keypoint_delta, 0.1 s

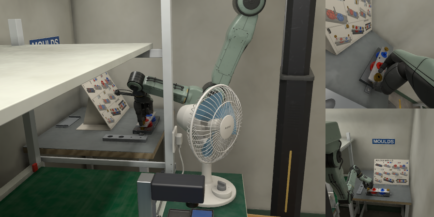R -116 505 1560, 1 100 4, 20 -4 98, 21, tips 19 28 149, 20 84 150, 8 53 89, -13 49 80. Base. Camera 1371, -1 27 96, 100 3 0

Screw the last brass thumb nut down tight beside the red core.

R500495500501500504499500496t500500500i500499500m500500501r500500500 B500500500
